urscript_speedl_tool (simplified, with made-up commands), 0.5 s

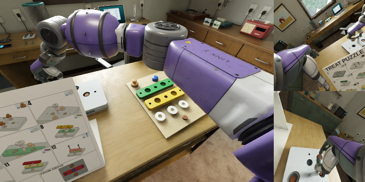R -326 304 334, -1 100 0, -99 -1 11, 8, tips 17 30 108, 18 62 108, 7 44 64, -10 43 58. L -513 95 44, 0 100 0, 46 0 -89, 96, tips 15 12 123, 21 -106 124, 4 -106 125, -13 -107 122. Base. Head -27 45. Camera 442, 0 71 70, 100 0 0

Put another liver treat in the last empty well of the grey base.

right: speedl(in_tool([0.004, 0.022, 0.163, 0.01, 0.00, 0.00]), a=5)
right: rq_move(255)
right: set_thumb([0.000, 0.000, 0.000])
right: set_index([0.000, 0.000, 0.000])
right: set_middle([0.000, 0.000, 0.000])
right: set_ring([0.000, 0.000, 0.000])
left: speedl(in_tool([0.000, 0.000, 0.000, 0.00, 0.00, 0.00]), a=5)
left: rq_move(0)
left: set_thumb([0.000, 0.000, 0.000])
left: set_index([0.000, 0.000, 0.000])
left: set_middle([0.000, 0.000, 0.000])
left: set_ring([0.000, 0.000, 0.000])
set_base([0.000, 0.000, 0.000])
set_head([0.00, 0.00])
